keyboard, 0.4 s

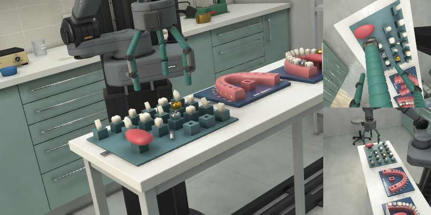R -33 275 984, 0 100 0, -82 -1 58, 124. Base. Camera 390, -5 32 94, 99 14 0

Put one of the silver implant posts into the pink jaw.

> a5 f11 s1 x42
